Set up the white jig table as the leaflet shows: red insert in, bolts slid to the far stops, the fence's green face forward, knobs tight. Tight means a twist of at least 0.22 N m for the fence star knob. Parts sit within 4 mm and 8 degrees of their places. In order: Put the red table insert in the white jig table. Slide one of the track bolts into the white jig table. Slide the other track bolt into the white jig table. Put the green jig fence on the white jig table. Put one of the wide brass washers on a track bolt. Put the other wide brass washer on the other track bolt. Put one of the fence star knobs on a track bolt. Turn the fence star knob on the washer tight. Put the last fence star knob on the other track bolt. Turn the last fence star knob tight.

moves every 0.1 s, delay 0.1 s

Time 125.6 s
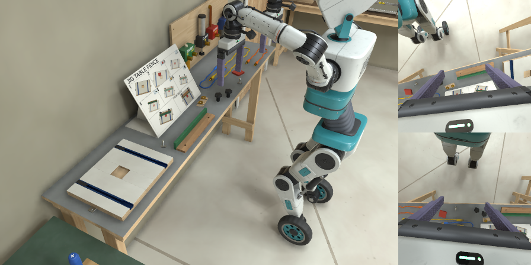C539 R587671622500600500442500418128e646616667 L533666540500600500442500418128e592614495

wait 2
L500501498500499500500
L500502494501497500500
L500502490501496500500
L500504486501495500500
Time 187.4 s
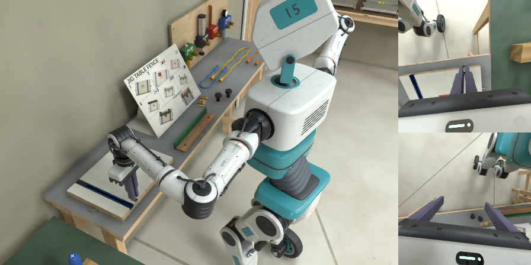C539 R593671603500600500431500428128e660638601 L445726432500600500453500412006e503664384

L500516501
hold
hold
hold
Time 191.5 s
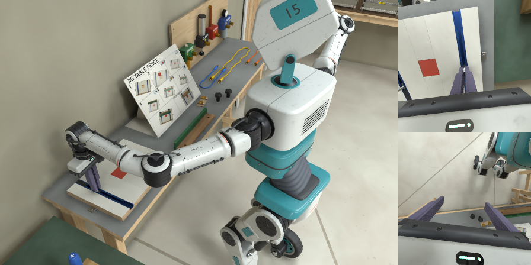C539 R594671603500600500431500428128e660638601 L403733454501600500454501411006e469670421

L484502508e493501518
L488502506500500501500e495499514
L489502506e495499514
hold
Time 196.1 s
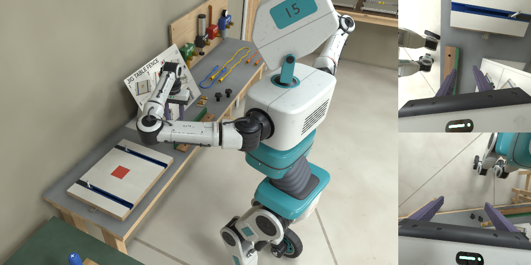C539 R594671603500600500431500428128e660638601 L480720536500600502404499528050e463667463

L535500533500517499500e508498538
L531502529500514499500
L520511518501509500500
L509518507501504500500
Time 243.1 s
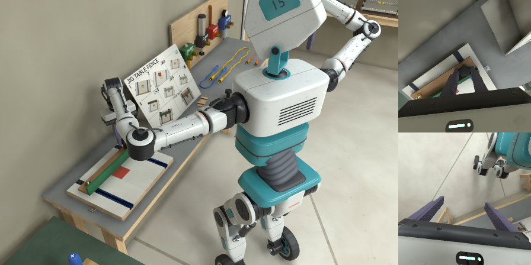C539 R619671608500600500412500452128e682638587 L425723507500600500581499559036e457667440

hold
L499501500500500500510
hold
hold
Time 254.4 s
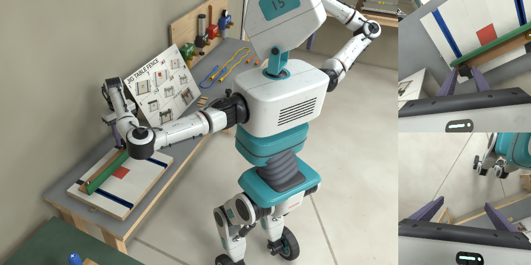C539 R619671608500600500412500452128e682638586 L425723508500600500442500419046e457666441

L500500500500448500500
L500500500500448500500
L500500500500448500500
L500500500500448500500e499502500
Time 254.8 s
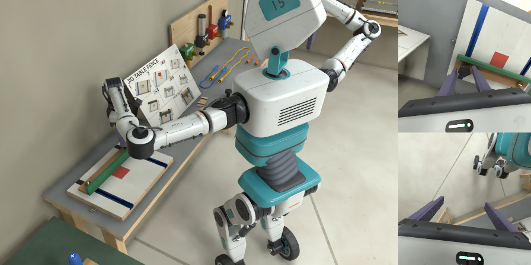C539 R619671608500600500412500452128e682638586 L425723508500600500518500402046e457665441

L500500500500448500500
L500500500500448500500
L501500500500448500500
L500500500500448500500
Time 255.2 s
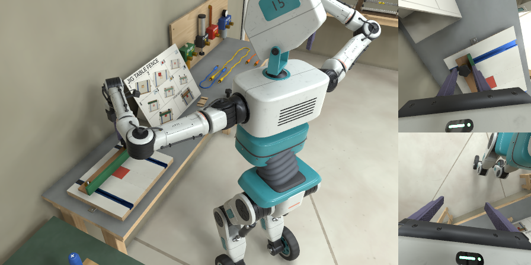C539 R619671608500600500412500452128e682638586 L425723508500600500584500445046e457666441

L500500500501448500500
L500500500501460500500
L500500500500481500500
L500500500
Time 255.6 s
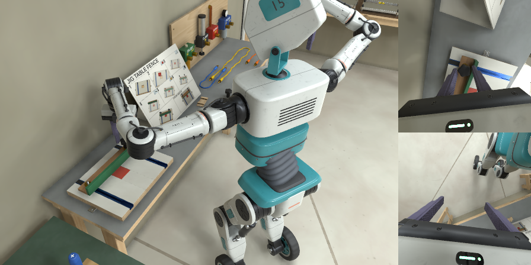C539 R619671608500600500412500452128e682638586 L425723507500600500600500499046e457665440

hold
L500500500500500500460
L500500500500500500460
L500500500500500500460
hold
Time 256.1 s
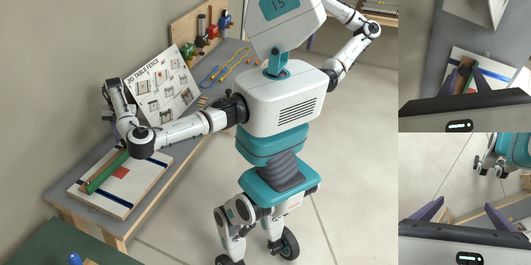C539 R619671608500600500412500452128e682638586 L425723508500600500600500499036e457665440

L500500500500500500464
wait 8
L500501500
hold
hold
L500501500500523500500
L500501500500545500500
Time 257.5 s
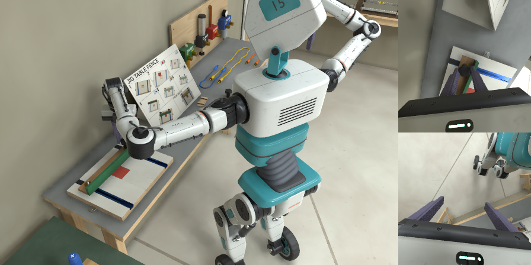C539 R619671608500600500412500452128e682638586 L425723507500600500599500485036e457665440

L500501500500552500500
L500501500500552500500
L501501500500552500500
L501501500500552500500
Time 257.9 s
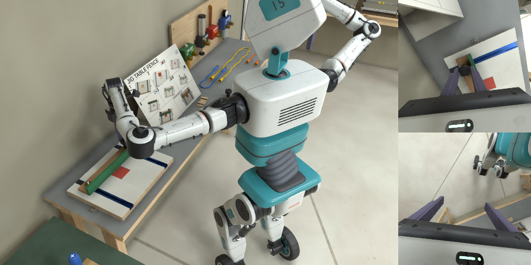C539 R619671608500600500412500452128e682638586 L425723507499600500558500419036e457665440

L501501500500553499500
L500501500500553499500
L501502500500552499500
L501502500500552500500
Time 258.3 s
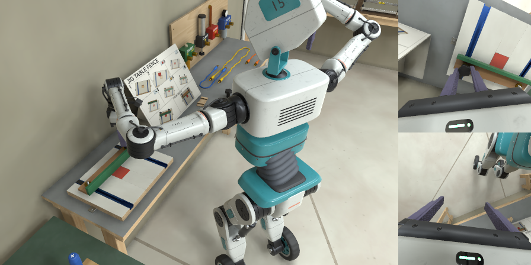C539 R619671608500600500412500452128e682638586 L425723507500600500481500402036e457665440

L501502500500552500500
L501502500499552499500e498504501
L501502500499553499500
L501502500500553499500
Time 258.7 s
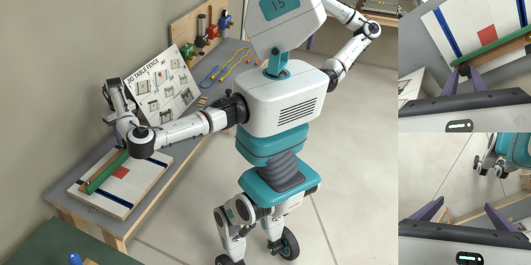C539 R619671608500600500412500452128e682638586 L425723508499600500416499446036e457665441

L501502500500552499500
L501502500500552500500
L501502499500552500500
L500502499500552499500
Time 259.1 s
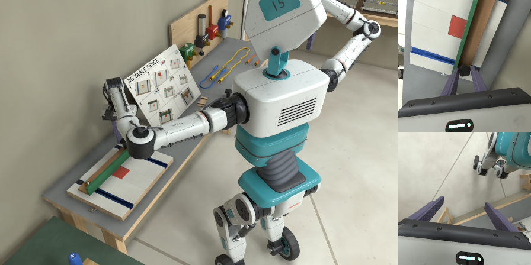C539 R619671608500600500412500452128e682638586 L425723508499600500403499523036e457665440

L500502499499552499500
L500502500499553500500
L500502499500553500500
L500502499500552500500
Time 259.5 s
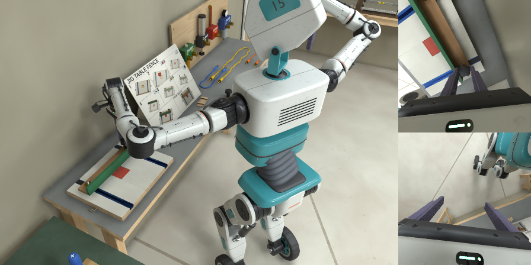C539 R619671608500600500412500452128e682638586 L425723508500600500450500586036e457665440

L500502499500552500500e499504499
L500502500500552500500
L500502500499552500500
L500502500500552500500
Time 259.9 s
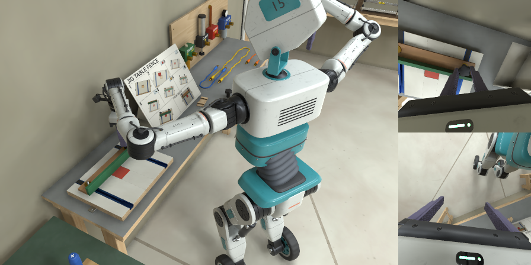C539 R619671608500600500412500452128e682638586 L425724508500600500527500596036e457666440

L499502500500552500500
L499502500500549500500
L499502500500530500500
L500502500500510500500
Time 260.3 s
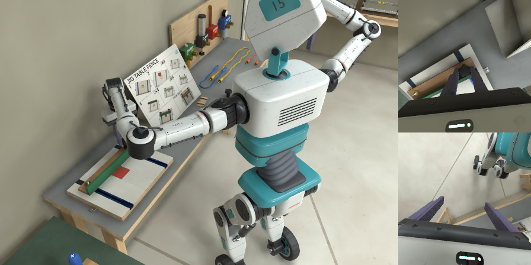C539 R619671608500600500412500452128e682638586 L425724508500600500580500559036e457665440

hold
hold
L500500500
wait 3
L500500500500500500510
hold
hold
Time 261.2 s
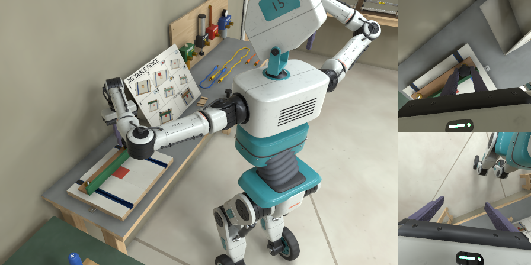C539 R619671608500600500412500452128e682638586 L425724508500600500581500558036e457665440

hold
hold
hold
L500501500500492500500
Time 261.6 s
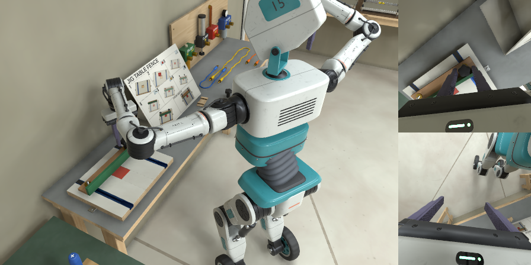C539 R619671608500600500412500452128e682638586 L425724508500600500581500558046e457665440

L500502500500471500500
L499502500500454500500
L499501500500448500500
L500500500500448500500
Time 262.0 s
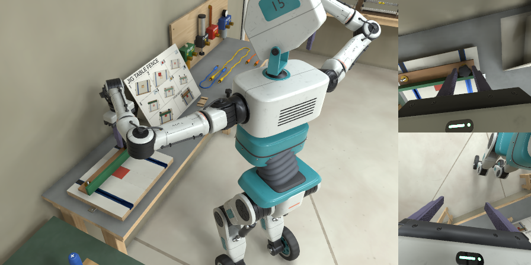C539 R619671608500600500412500452128e682638586 L425724508500600500534500594046e457665440

L500500500500448500500
L500500500500448500500
L500500500500448500500
L500500500500448500500
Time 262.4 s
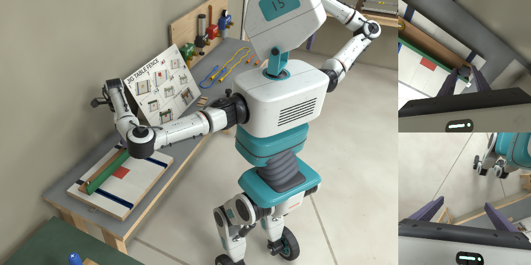C539 R619671608500600500412500452128e682638586 L425724508500600500456500590046e457665440

L500500500500447500500
L500500500500447500500
L500500500500448500500e499503500
L500500500500448500500
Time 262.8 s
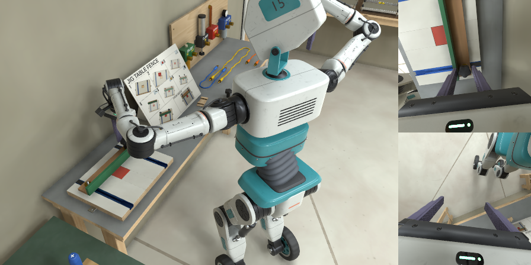C539 R619671608500600500412500452128e682638586 L425724507500600500404500530046e457665440

L500500500500448500500
L500501500500448500500
L500500500500448500500
L500500500500448499500
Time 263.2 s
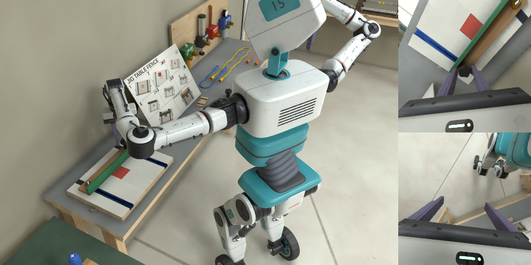C539 R619671608500600500412500452128e682638586 L425724508499600500413499452046e457665440

L500500500500448499500
L500500500500448500500
L500500500500448500500
L500500500500448500500
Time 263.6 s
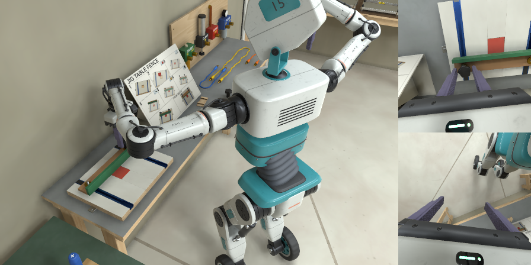C539 R619671608500600500412500452128e682638586 L425724508500600500474500403046e457664440

L499500500500448500500
L500501500500448500500e499502500
L500501500500447500500
L500500501500447500500
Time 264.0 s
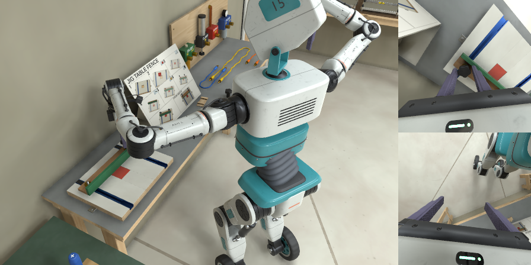C539 R619671608500600500412500452128e682638586 L425724508500600500552500415046e457665440

L500500500500448500500
L500500500500448500500
L500500500500448500500
L500500500500456500500
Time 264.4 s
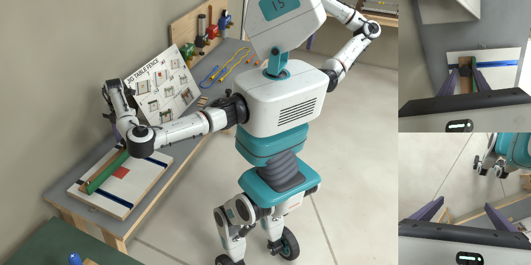C539 R619671608500600500412500452128e682638586 L425725508500600500598500479046e457664441

L500500501501477500500
hold
L500500500500500500500
L500500499500500500460
L500500500500500500460
